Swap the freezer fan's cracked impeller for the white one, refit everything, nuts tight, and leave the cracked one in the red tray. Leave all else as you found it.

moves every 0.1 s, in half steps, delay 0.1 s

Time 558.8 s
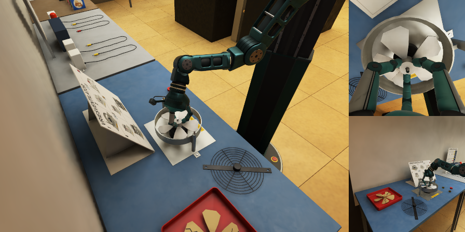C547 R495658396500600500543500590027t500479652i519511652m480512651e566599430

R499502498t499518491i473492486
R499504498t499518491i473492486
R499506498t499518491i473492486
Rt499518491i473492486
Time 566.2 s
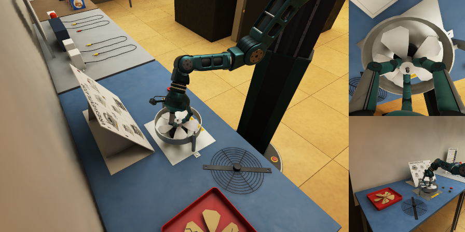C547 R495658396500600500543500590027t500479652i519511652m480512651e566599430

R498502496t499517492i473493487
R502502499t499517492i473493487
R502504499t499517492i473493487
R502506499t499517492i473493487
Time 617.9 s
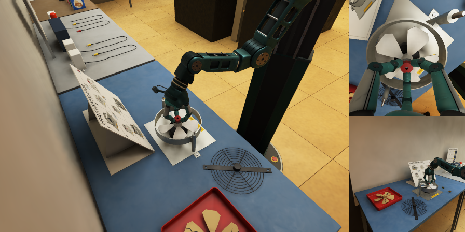C547 R495653397500600500583500556024t500480652i517510652m481511652e572602430

R502502499502398499500t500498500i502501500m499501500
R500502500501384497500t500498500i502501500m498501500
R498500501499382498500t500497500i503502500m497502500
R498498501497382499500i504502500m498501500
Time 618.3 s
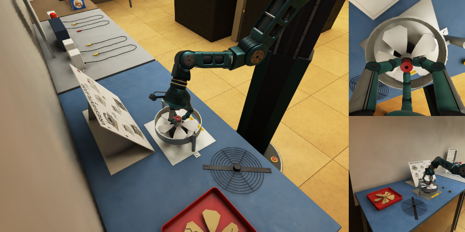C547 R496653396500600501536499593029t500476652i519511653m480512652e566599431

R500500500499382498500m498501500
R499500498499384498500t500499500
R501498497499408498500m499501501
R501498497499450498500
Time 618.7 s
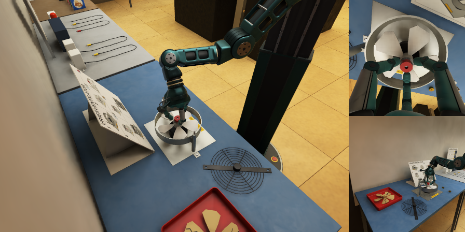C547 R496653397500600500455499589036t500474652i523513653m478513652e551589428

hold
R501498502500498500500
hold
hold
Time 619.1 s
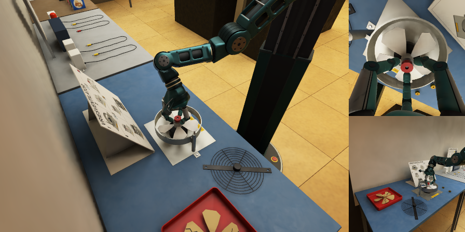C547 R496653396500600500436500577037t500473652i523513653m477513653e547585427

hold
R499500498500502500500t500504500i495497500m505497500
hold
R500500500500504500500t500504500m505497500
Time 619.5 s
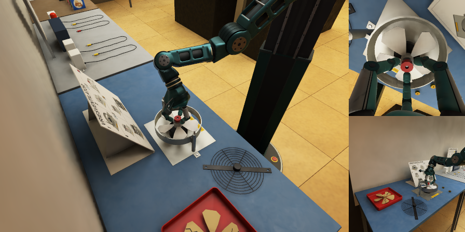C547 R496653396500600500436500577035t500474652i522513653m477513653e547585427

Rt500504501i495497500m505497500
R501500502500504500500t500504501i499500500m505497500
R500500500500506500500t500505500m501500499
R500502500500522500500t500515493i480488489m519489489
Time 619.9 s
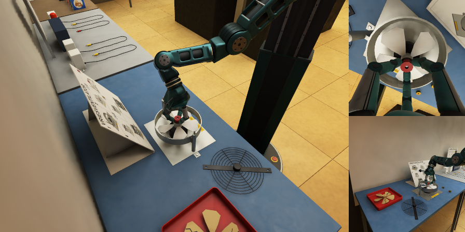C547 R496653396500600500438500579026t500479653i519511653m482510653e548585427

R500502500500540500500t500528482i463479471m536480471
R500500500500550500500t500531479i460477467m539478467
R500498500500552500500
R501498497500552500500t500534476i460477463m540477463
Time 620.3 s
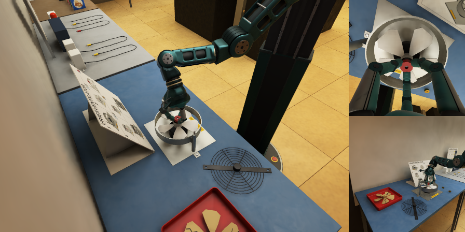C547 R496653397500600500458500591021t500480652i516509652m484509652e552589429

R501498497501550502500t500538473i457475458m543475458
R502500499500498500500
hold
hold
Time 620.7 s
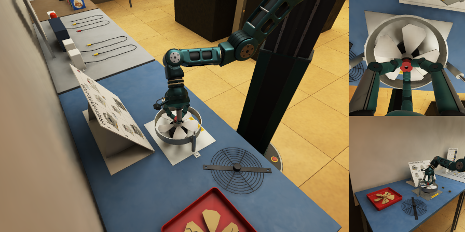C547 R496653397500600500480500598021t500480652i516509652m485509651e556593430

hold
hold
R501498497500508500500
R501498497500518500500
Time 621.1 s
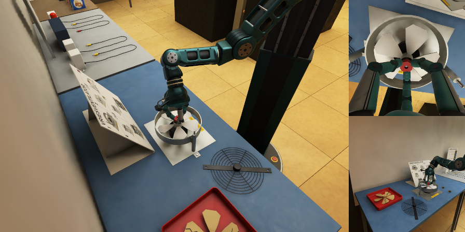C547 R496653397501600500475500597021t500480652i516509652m485509651e555592430

R501498497500526500500
R501498497500530500500
R501498497500534500500
R499498498500536500500
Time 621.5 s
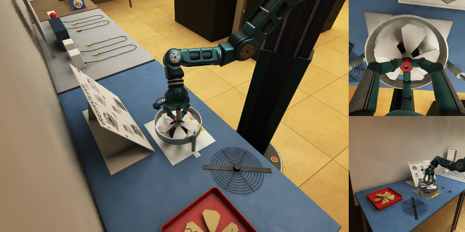C547 R496653397501600500490500600020t500480652i516509651m485509651e558594430

R499498498500526500500
Ri458475459m541475459
hold
hold
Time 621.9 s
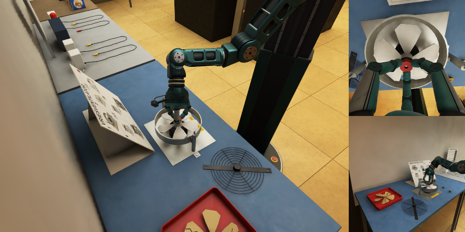C547 R496653397501600500505500600020t500480652i516509651m485509651e560596431

Rt500522489i475485484m524485484
Rt500499500i499500500m501500500
Ri501500500m499500500
Rt500499500i501501500m499501500
Rt500499499i501501499m499500499
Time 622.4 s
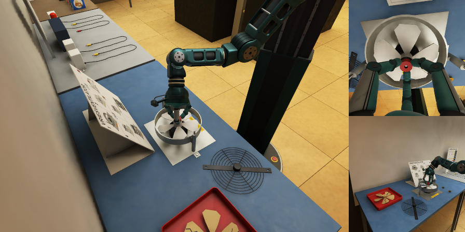C547 R496653397501600500506500600025t500477652i518510652m483510653e560596431

Rt500498499i501501499m499500499
Rt500495500i505503500m495503500
Rt500496501i506503501m494503500
Rt500498501i504502501m494503500
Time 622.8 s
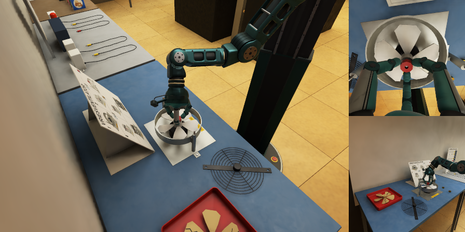C547 R496653396501600500507500600032t500474652i521512652m480512652e560596431

Rm498501500
hold
hold
R500488500t500499500i501501500m499500500
R500474500
